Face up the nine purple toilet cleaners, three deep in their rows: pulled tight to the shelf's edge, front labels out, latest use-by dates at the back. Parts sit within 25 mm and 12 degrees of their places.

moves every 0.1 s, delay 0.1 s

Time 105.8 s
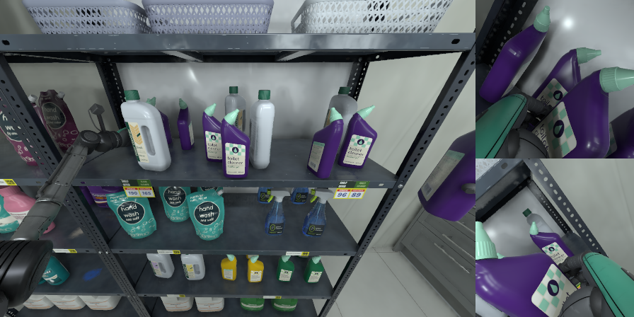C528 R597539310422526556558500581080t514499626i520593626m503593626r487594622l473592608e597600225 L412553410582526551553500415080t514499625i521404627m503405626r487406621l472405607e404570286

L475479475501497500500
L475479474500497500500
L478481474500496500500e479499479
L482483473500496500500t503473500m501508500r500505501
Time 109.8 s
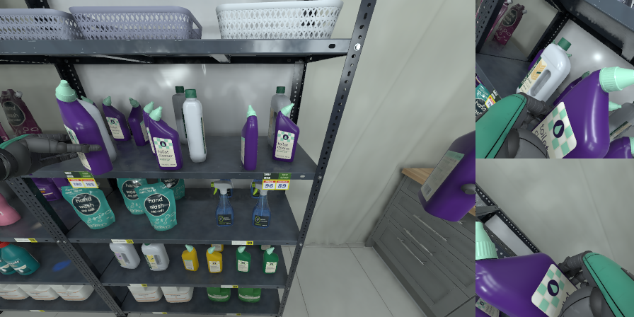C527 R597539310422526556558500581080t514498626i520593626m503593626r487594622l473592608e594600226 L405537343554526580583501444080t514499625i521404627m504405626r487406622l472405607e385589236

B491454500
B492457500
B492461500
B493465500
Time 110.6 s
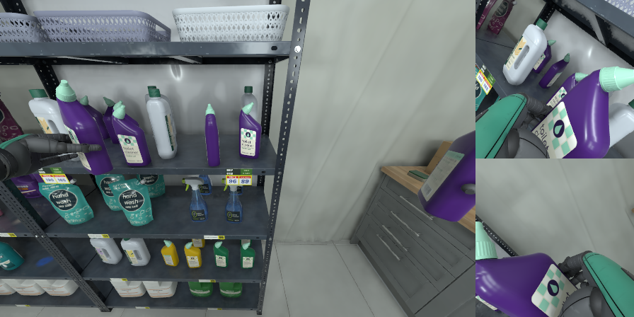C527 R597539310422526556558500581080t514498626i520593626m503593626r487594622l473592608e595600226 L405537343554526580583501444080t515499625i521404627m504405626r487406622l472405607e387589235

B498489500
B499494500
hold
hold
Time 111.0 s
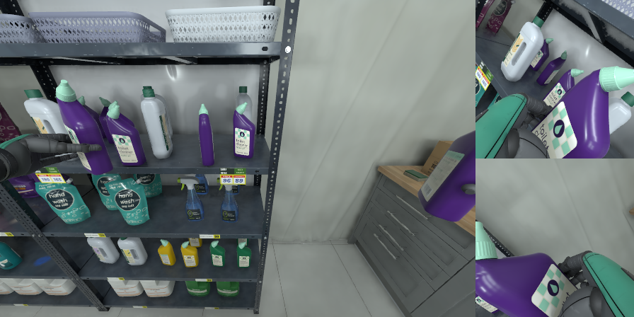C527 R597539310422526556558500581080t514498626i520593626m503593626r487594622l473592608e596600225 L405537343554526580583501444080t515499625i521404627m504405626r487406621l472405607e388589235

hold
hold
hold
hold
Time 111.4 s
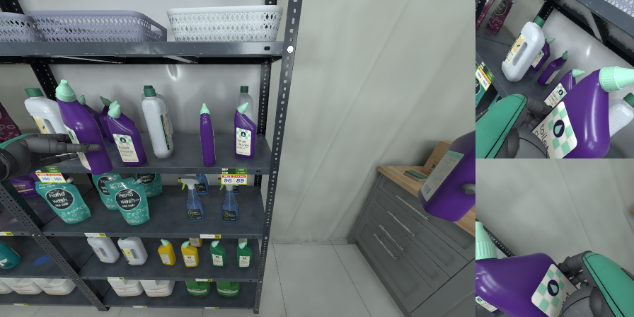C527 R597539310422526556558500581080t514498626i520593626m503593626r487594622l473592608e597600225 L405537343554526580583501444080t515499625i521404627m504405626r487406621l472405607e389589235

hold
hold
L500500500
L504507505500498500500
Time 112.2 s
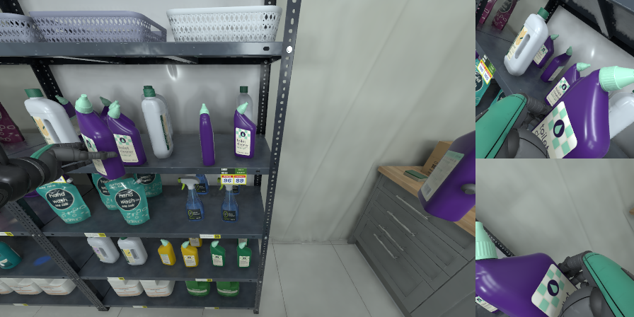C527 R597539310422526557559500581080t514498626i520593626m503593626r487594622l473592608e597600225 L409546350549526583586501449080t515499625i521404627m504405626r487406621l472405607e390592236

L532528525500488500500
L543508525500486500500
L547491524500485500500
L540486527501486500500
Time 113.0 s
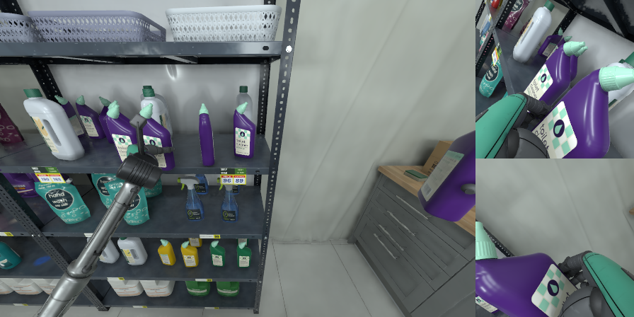C528 R597539310422526557559500581080t514498626i520593626m503593626r487594622l473592608e597600225 L434553373518526595598500481080t515499625i521404627m504405626r487406621l472405607e414598268

hold
hold
hold
hold
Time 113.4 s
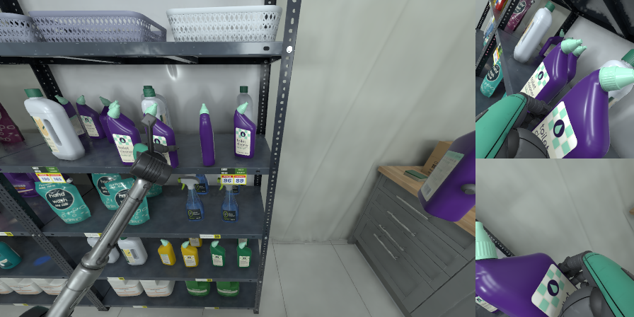C527 R597539310422526556558500581080t514498626i520593626m503593626r487594622l473592608e597600225 L436553375516526595599500484080t515499625i521404627m504405626r487406621l472405607e417597272

hold
L500498498t502473500i500509502m500508500r501504500
hold
hold
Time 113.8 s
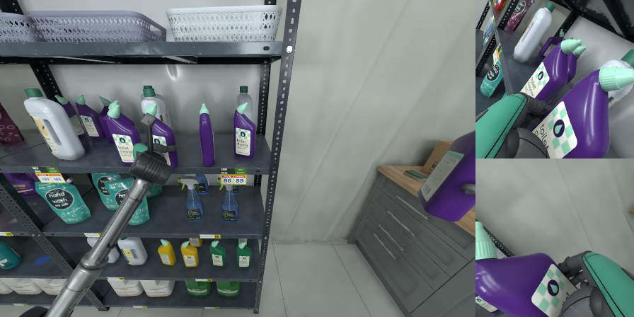C527 R597539310422526556558500581080t514498626i520593626m503593626r487594622l473592608e597600225 L436552375516526595599500484080t515499625i521403627m503405626r487406621l472405607e417597271

hold
L508499506500497500500
L516499514500493500500
L521500518500492500500
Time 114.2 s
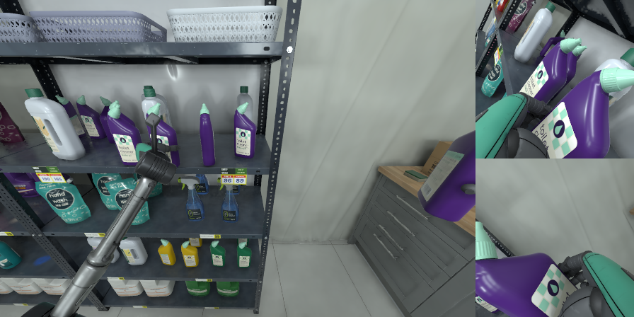C527 R597539310422526556558500581080t514498626i520593626m503593626r487594622l473592608e597600225 L438553377513526596599500487080t514500625i521403627m503406626r487406621l472405607e419597273

L521502518500492501500
L516503514500493500500
L511503509500496500500
L504504503500498500500
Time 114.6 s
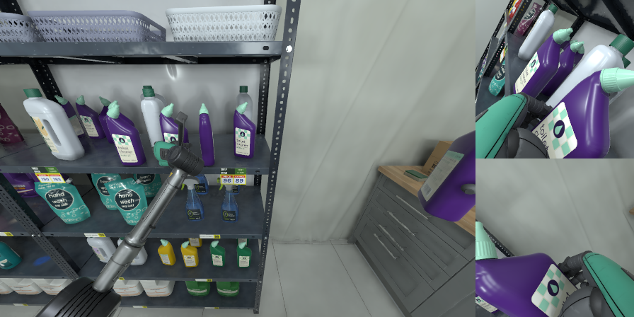C528 R597539310422526556559500581080t514498626i520593626m503593626r487594622l473592608e596600225 L445554384502526597600500498080t514500625i521403627m503406626r487406621l472405607e429594281

L500505499
L500504498r501503501
hold
hold
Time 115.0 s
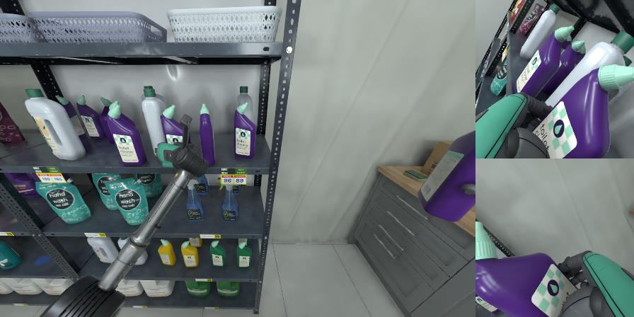C527 R597539310422526557558500581080t514498626i520593626m503593626r487594622l473592608e597600226 L446555385501526597600500499080t516500625i521403627m504406626r488406622l472405607e431594282

L499502501t500472500r500504500
L499503501t500479501i500507502m500505500r500503500l500501501
L498502500t500493501i500502501m500502500r500501500l500500501
L498501499t500501500i500499500m500499500r500499500l500499500
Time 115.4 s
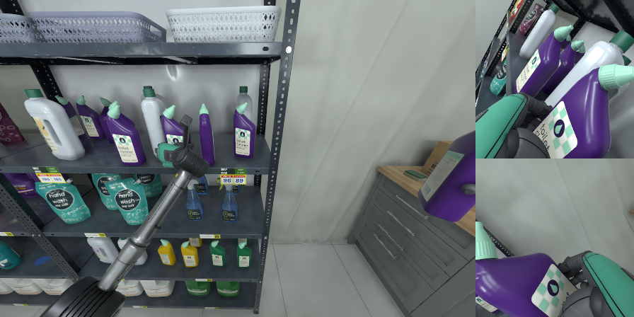C527 R597539310422526556558500581080t514498626i520593626m503593626r487594622l473592608e597600225 L446556385501526597600500498081t516500625i521403627m504406626r488406622l472405607e431594282

L498500498i500498500m500499500r500498500
L499500497t499500500i500498499m500498500r500497500l500497499
L499499497t499500500i500497499m500497500r500497500l500497498
L499498495t499505499i500492497m500492500r500493500l500494497e496499500
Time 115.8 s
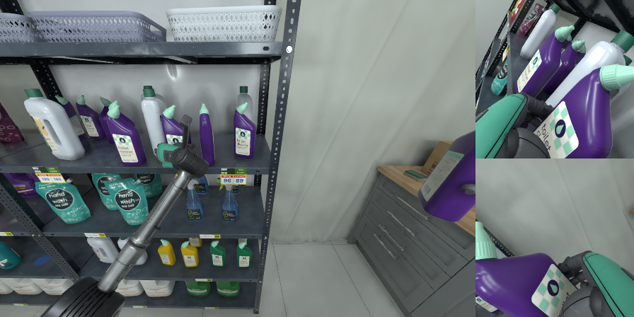C527 R597539310422526556558500581080t514498626i520593626m503593626r487594622l473592608e597600225 L446556384501526597600500499086t517504625i521401626m504404626r488404622l472404607e431594281

L500498488t498511497i499485493m500488498r500487499l500493496
L499498480t498511496i500485492r500490499l499490495
L495499474500503500500t499507497i500491495r500493499l500494497
L490500473500505500500t500502499i500499499r500498499
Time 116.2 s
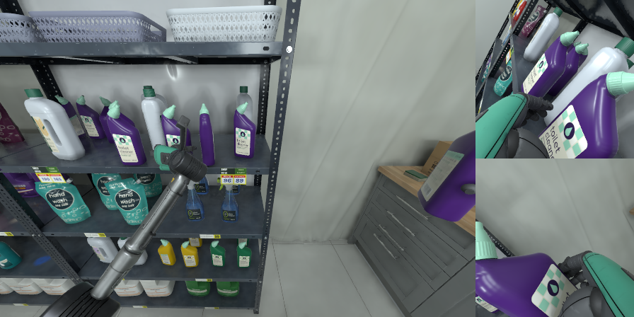C527 R597539310422526556558500581080t514498626i520593626m503593626r487594622l473592608e597600225 L446555378502526597600500498096t515514622i521389622m504392624r488392621l473398603e429595279

L487500478500506500500i500502502l499496498
L488499485500507500500i500504502e480504484
L493499492
L497500497
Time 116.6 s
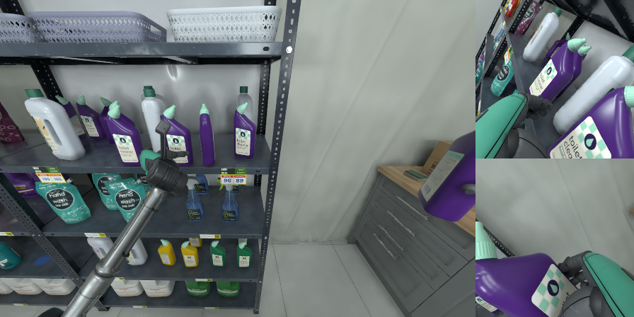C527 R597539310422526556558500581080t514498626i520593626m503593626r487594622l473592608e597600225 L442555370511526596599500489096t515514622i521391623m504392624r488391620l472394601e421599271

Ll500499499
hold
Ll500498499
hold
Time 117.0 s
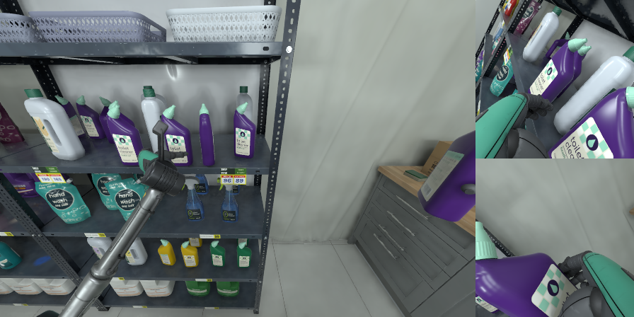C527 R597539310422526556558500581080t514498626i520593626m503593626r487594622l473592608e597600225 L441555369511526596599500489096t515514622i521392622m504392624r488391620l472395602e420599270

L505499499t500503499i500497499m500497499r500497499l499494496
L516499499500501499500l500497498
L529499499r500498499
L538499500500501500500t500501499e521498512
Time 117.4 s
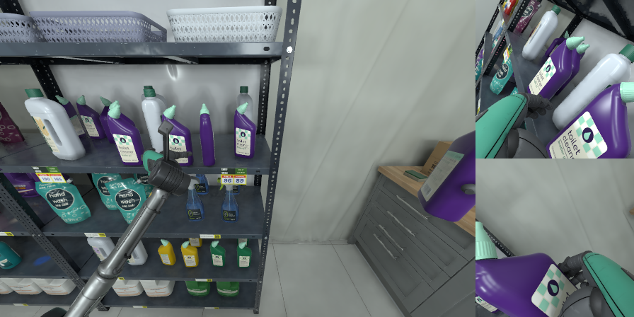C527 R597539310422526556558500581080t514498626i520593626m503593626r487594622l473592608e597600225 L446555369512526596599499488096t515517621i521390622m504389623r488388619l472391599e422599271

L543500499500502500500e522497513
L543500499500502500500e524497512
L543500499e527497511
L544499499500502500500e528495511
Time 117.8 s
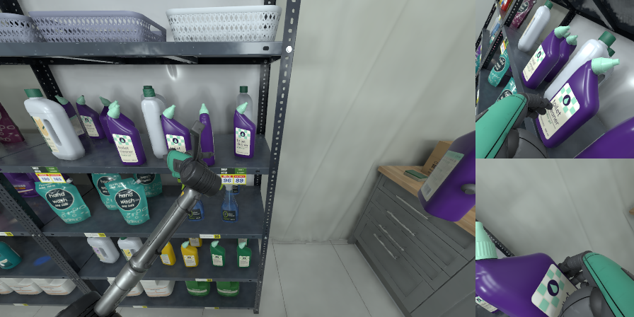C527 R597539310422526557559500581080t514498626i520593626m503593626r487594622l473592608e597600225 L464555369513526596599500486096t515517620i521389622m504389623r488388619l472391599e432598276

L544499500e528494509
L544500501500502500500e528493509
L542500503500503500500e526492508
L538500506500503500500e522491509
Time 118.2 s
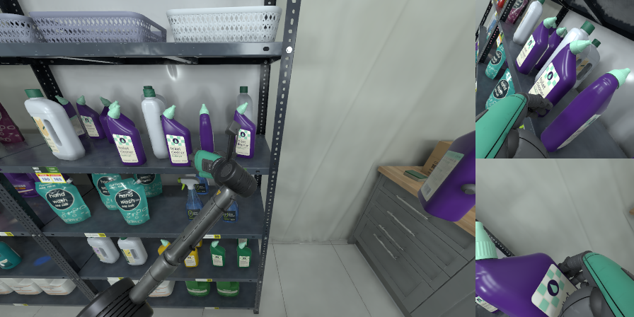C527 R597539310422526557559500581080t514498626i520593626m503593626r487594622l473592608e597600225 L483555369516526595599500484096t515517620i521389622m504389623r488388619l472391599e444596281

L533499510500503499500e513485514
L529500515500504499500e508482516
L523500521500505500500e503480517
L518500527500506500500e501480516
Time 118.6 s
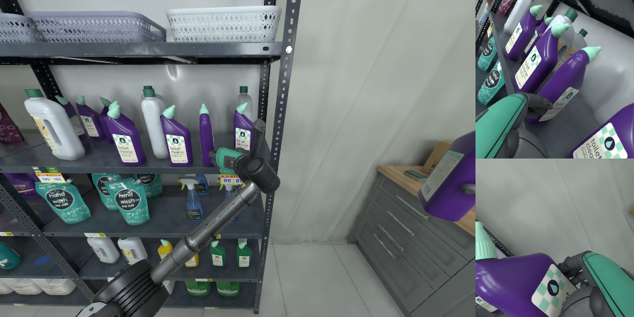C527 R597539310422526557559500581080t514498626i520593626m503593626r487594622l473592608e597600225 L498555374520526594598499479096t515517620i521389622m504389623r488388619l472391599e451590286

Rt501522502i500487501m501490499r501496501 L512499528500505500500e498480516
L507499524500505499500e497484512
L503500517e498491507
Rr500497500 L500499507500502500500
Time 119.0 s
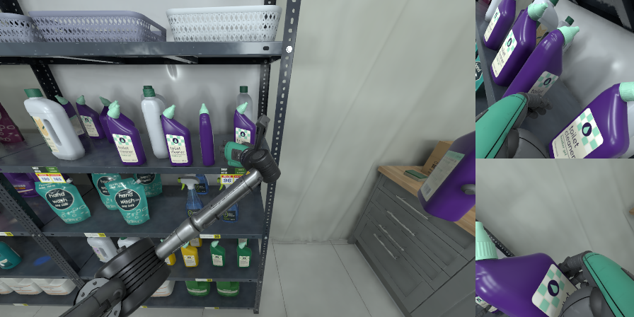C527 R597539310422526557559500581080t513498626i520593626m503593626r487594622l473592608e597600225 L503555385527526593596499472096t515517620i521389622m504389623r488388619l472391599e451582292

L499500501
L499499499
hold
L499499505500501500500
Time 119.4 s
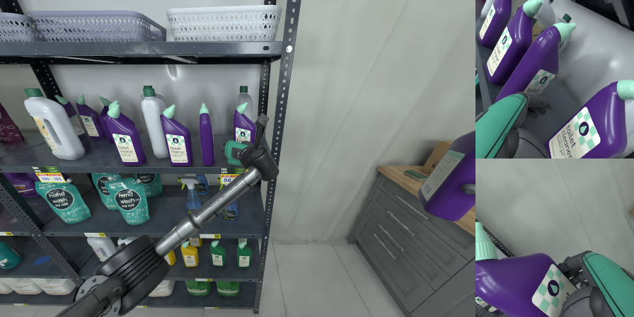C527 R597539310422526556558500581080t513499626i520593626m503593626r487594622l473592608e597600225 L504555386528526593596500471096t515517620i521389622m504389623r488388619l472391599e451581293

L498498516500503500500
L499498524500504500500
L502499527500503500500e503485508
L505499524500502500500e503480510
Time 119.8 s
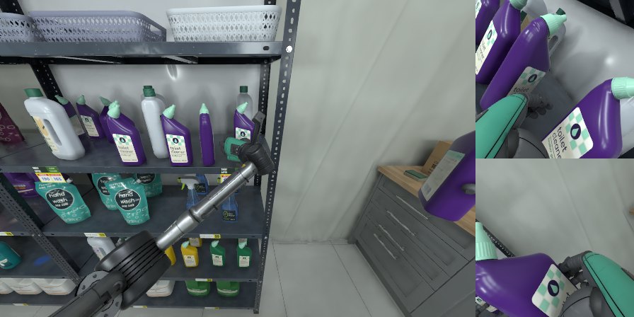C527 R597539310422526557559500581080t513499626i520593626m503593626r487594622l473592608e597600225 L504555394531526591595500468096t515517620i521389622m504389623r488388619l472391599e451579294

L506499520e503479510
L504499513e502485507
Le501493503
hold
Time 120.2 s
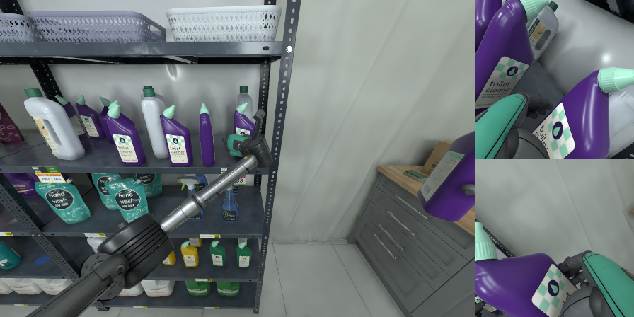C527 R597539310422526557559500581080t513499626i520593626m503593626r487594622l473592608e597600225 L506555401532526591594500467096t515517620i521389622m504389623r488388619l472391599e453571298

Rt503522502 L499499499
hold
hold
Lt500498502i500503502m500504502r500503502l500506504
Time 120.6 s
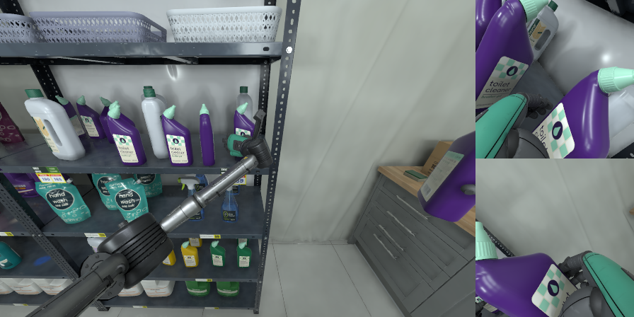C527 R597539310422526556558500581080t514499626i520593626m503593626r487594622l473592608e597600225 L506555401532526591594500466096t515517620i521389622m504389623r488388619l472391599e453571298

L500499501t500493504i500508504m500509503r500509502l500510506e497495503
Lt500488504i500513504m500513502r500513502l500512507e496493504
L499499501t500487502i500513502m500512500r500512501
Lt500491501i500510500m500511500r500511500
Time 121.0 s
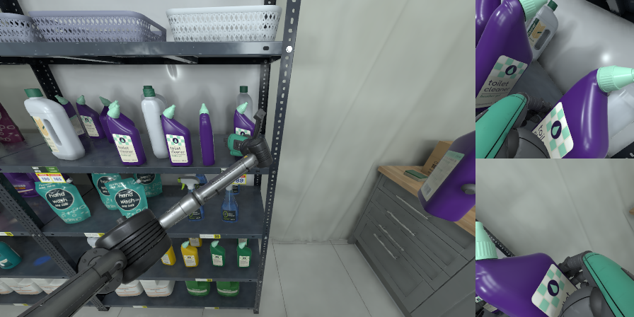C527 R597539310422526556558500581080t514499626i520593626m503593626r487594622l473592608e597600225 L506555402532526591594500466094t515509624i521400626m504399625r488399621l472401605e452569299

Lt500497500i500510499m500511500r500511500l500503501
Lt500496501i500499500m500499500r500504500l500503501
Lt500484502i500502501m500499500r500502500
Lt501470502i500506502m500501500r500499500
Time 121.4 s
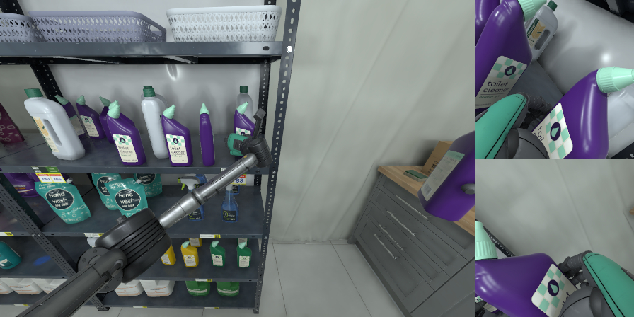C527 R597539310422526556558500581080t514499626i520593626m503593626r487594622l473592608e597600225 L506554402532526591594500466084t515505624i521407625m504406625r488408621l472406607e452569299

Lt501468501i500512502m500506500r500505500
L499500500t501471499i500516501m500510500r500507501
Ll500501501
hold
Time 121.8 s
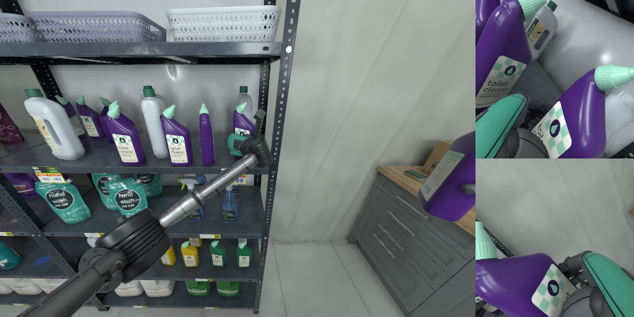C527 R597539310422526557558500581080t514499626i520593626m503593626r487594622l473592608e597600225 L506554402532526591594500466079t515499625i521406626m504405625r487406621l472406607e452569299

hold
L499497500t501471499
L499494500
L499493499
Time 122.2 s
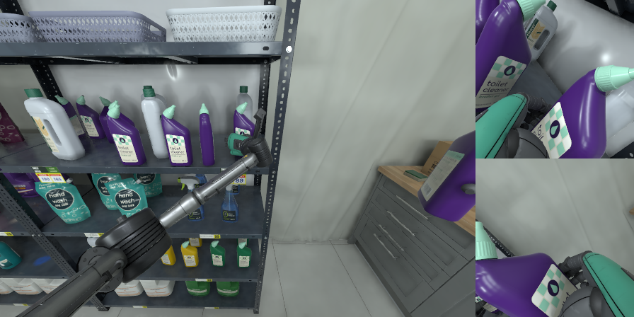C527 R597539310422526556558500581080t514499626i520593626m503593626r487594622l473592608e597600225 L506554402532526591594500467078t515500625i521407626m503406626r487406622l472407608e452568299

hold
hold
hold
L501497499500505500500
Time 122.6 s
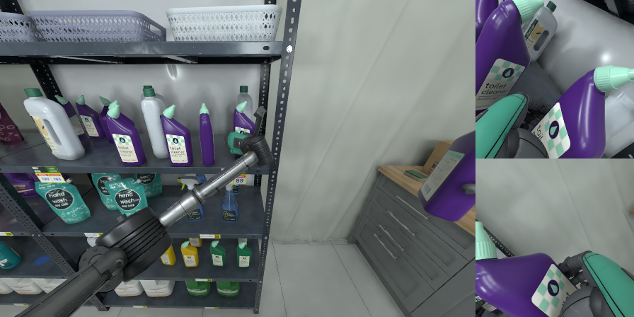C527 R597539310422526556558500581080t514499626i520593626m503593626r487594622l473592608e597600225 L506553402532526591594500466078t514500625i521407626m503406626r487406622l472407608e452568299

L503498501500510500500e486501501
L503499503500513500500
L505498503501516500500
L505498502501516499500
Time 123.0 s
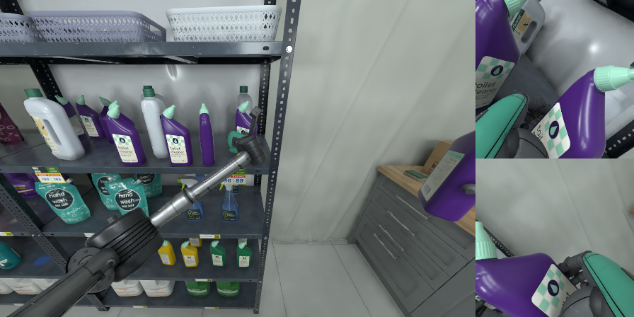C527 R597539310422526556558500581080t514499626i520593626m503593626r487594622l473592608e597600225 L509553403545526585588500453078t514500625i521407626m503406626r487406622l472407608e447569299

L504498501500514499500
L503498500500510500500
L502499500501507500500
L501502500
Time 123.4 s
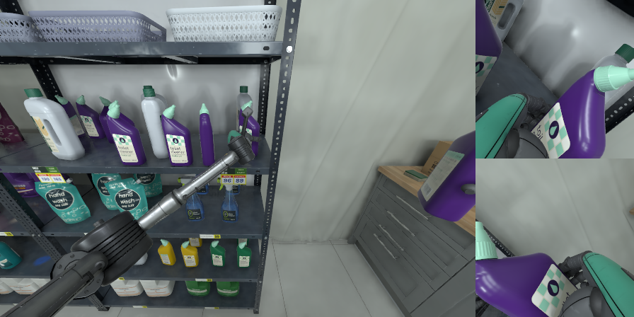C527 R597539310422526556558500581080t514499626i520593626m503593626r487594622l473592608e597600225 L511553403560526575578500437078t514500625i521407626m503406626r487406622l472407608e442570299

L500505499500501500500
L499503498
hold
hold
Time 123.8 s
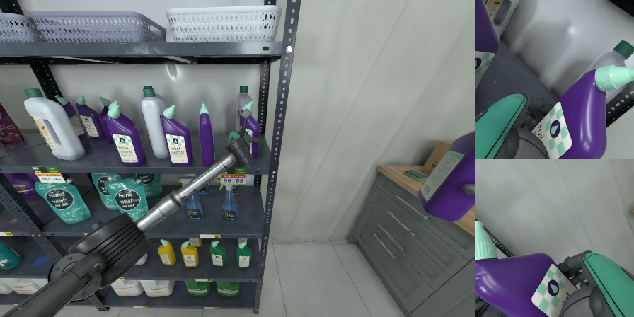C527 R597539310422526556558500581080t514499626i520593626m503593626r487594622l473592608e597600225 L512555403562525574577500436078t516500625i521407626m504406626r487406622l472407608e441571299

hold
Lt501478501i499510501m500506500r501504500
L498500499t500493501i500503500m500502500r500501500
L498499498t499500500i500499500m500499500r500499500
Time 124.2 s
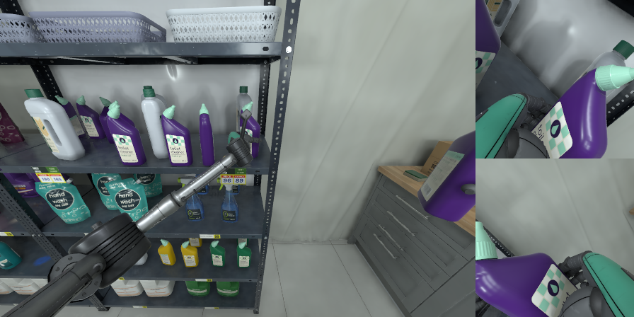C527 R597539310422526557558500581080t514499626i520593626m503593626r487594622l473592608e597600225 L512555403562525574577501436079t516501625i521407626m504406626r488407622l472407608e440571299

Lt499500500i500499500m500498500r500498500l500499499
L498498498t500501500i500498500m500498500r500498500l500498499
L497497497i500498500m500498500r500497500l500497499
L494497491t500504500i500497501m500493500r500493500l500496498e490501499
